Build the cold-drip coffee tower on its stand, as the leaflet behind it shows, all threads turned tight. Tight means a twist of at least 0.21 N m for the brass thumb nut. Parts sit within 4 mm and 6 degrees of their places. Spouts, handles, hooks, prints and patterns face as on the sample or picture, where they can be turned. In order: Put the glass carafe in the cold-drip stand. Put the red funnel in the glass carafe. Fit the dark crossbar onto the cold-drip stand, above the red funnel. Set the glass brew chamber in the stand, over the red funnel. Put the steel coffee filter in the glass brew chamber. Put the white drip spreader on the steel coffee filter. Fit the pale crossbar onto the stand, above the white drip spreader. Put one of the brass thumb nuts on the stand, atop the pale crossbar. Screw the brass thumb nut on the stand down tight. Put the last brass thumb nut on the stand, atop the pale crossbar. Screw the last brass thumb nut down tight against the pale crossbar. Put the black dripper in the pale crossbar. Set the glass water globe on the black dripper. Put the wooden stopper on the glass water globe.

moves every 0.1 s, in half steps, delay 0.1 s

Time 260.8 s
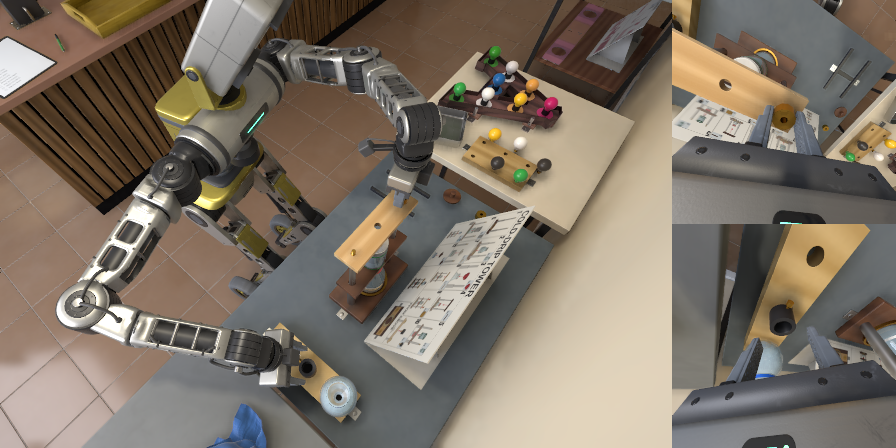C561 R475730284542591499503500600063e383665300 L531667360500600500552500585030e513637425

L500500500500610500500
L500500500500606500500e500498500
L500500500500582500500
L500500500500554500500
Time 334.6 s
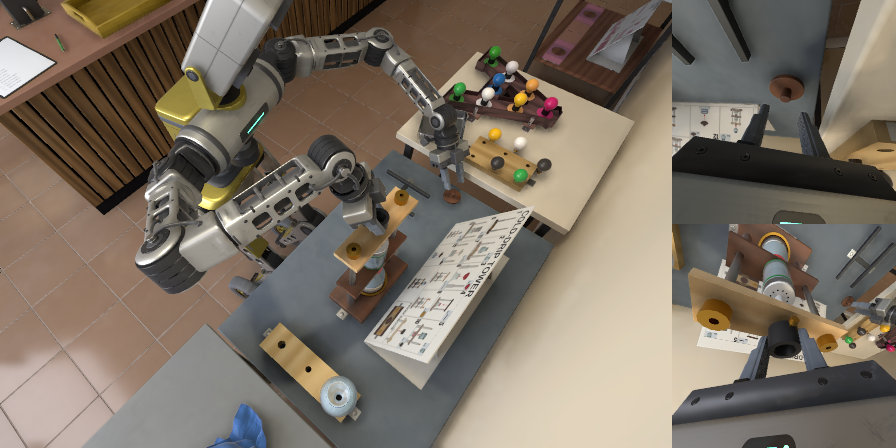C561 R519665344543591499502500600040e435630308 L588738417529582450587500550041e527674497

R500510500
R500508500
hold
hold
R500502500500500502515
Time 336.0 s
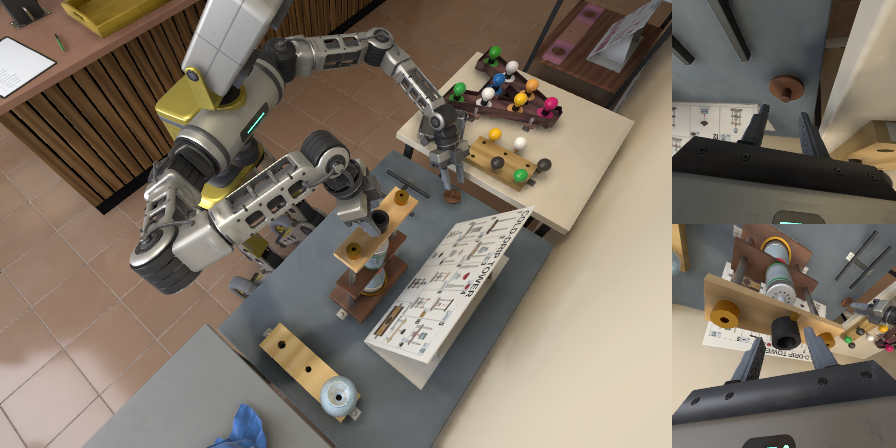C561 R515660343542591499502500600055e432629308 L588738417529582450587500550041e527674497

R433480425e423518472
R435494415500502500500e423532472
R443514412500504500505e429542475
R456532408500506498500e434546480
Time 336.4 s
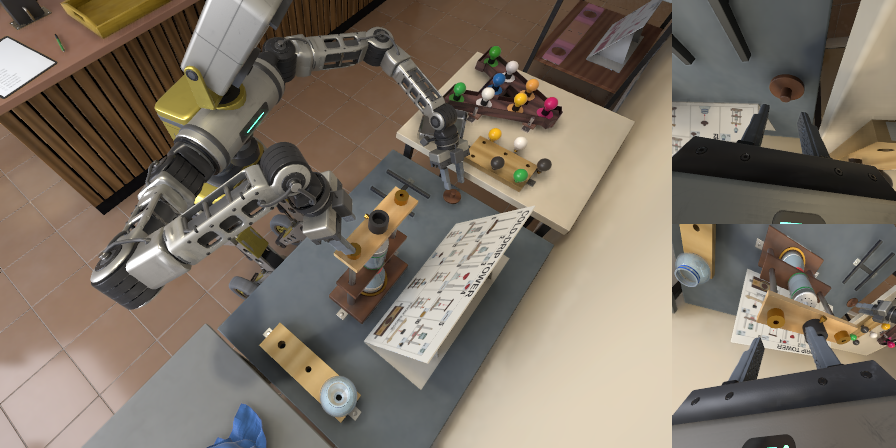C561 R500655326544590499504500600064e413635301 L588739417529582450587500550041e527674497

R468548408498506498503
R478558411498504498500
R485566415500504498503
R489570417500506498500
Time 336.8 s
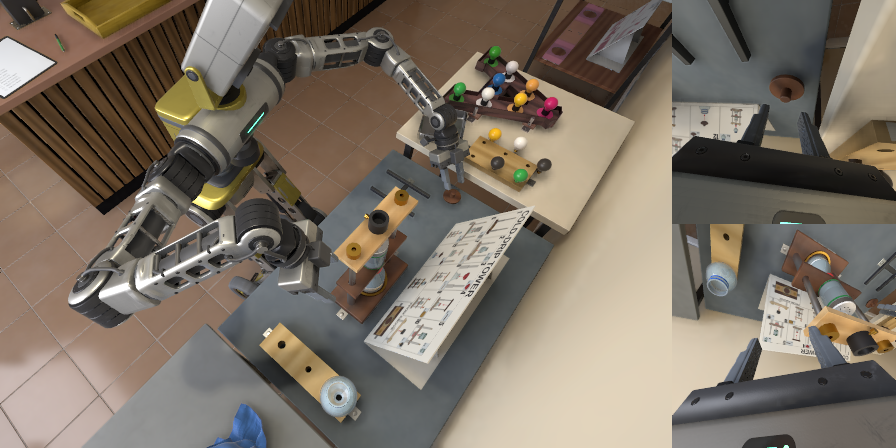C561 R494666307545589497507500600070e402645298 L588738417529582450587500550041e527674497

R492574420498506498500
R494576424498506498500
R497580427498506498503
R499582429498508498500
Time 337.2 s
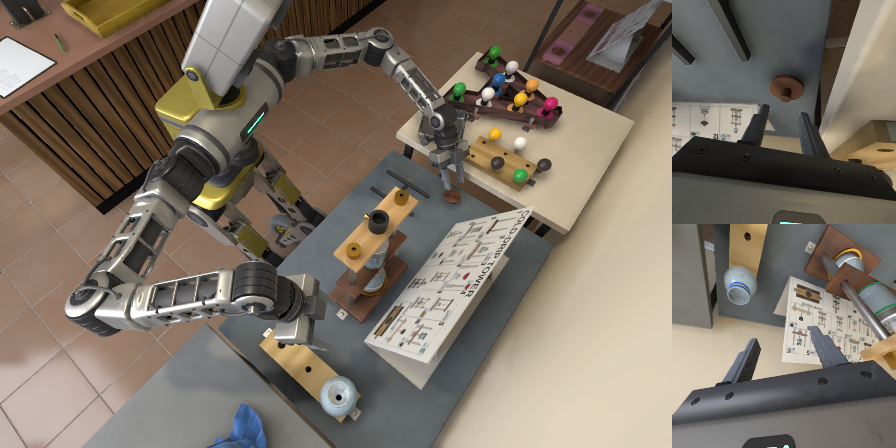C561 R493680292546589495511500599070e398651297 L588738417529582450587500550041e527674497

R502586434501508496500
R504588438501508496500e496514499
R505586440499508496500
R506578446499508496500
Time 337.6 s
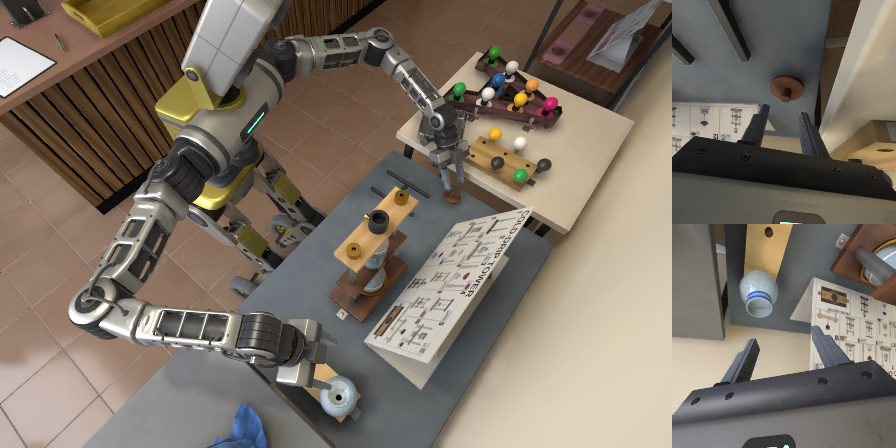C561 R493701276548587492517500599073e397657296 L588738417529582450587500550041e527674497

R504564460498506498503
R502542474
R502522488
hold
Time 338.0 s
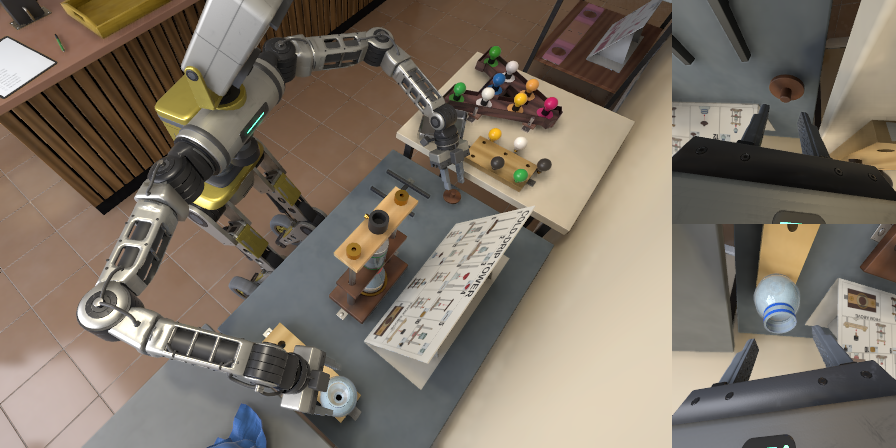C561 R494712268549587490520500598076e399659296 L588738417529582450587500550041e527674497

hold
R500498500
hold
hold
R500500500
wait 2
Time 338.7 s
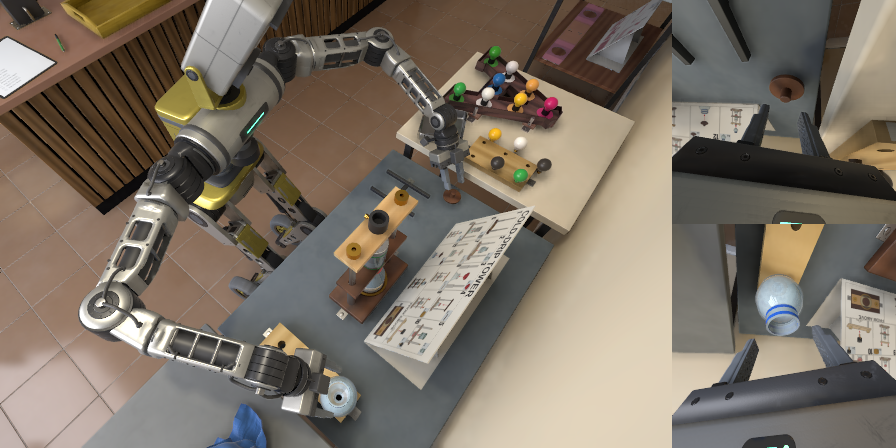C561 R494713268549587490520500598076e399659296 L588738417529582450587500550041e527674497

R502506500
R504512499500500500497
R506524499
R508534499
R511540498
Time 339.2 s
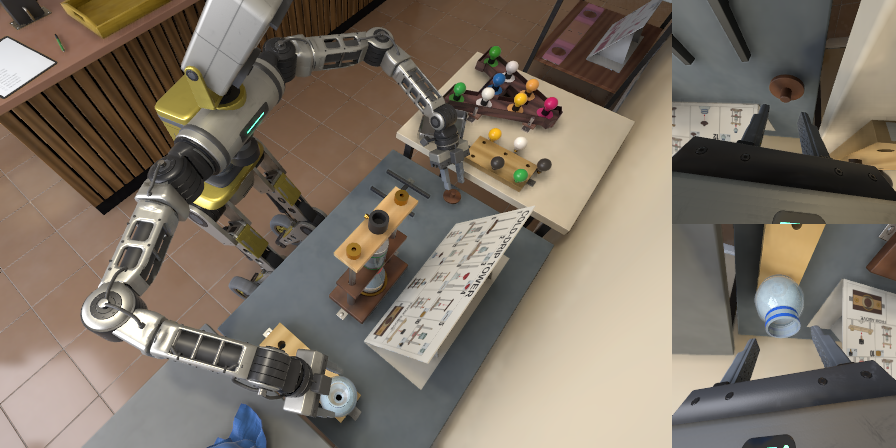C561 R495717268549587490520500598073e400660296 L588738417529582450587500550041e527674497

R511538498
R508528499
R504516499
R502508500
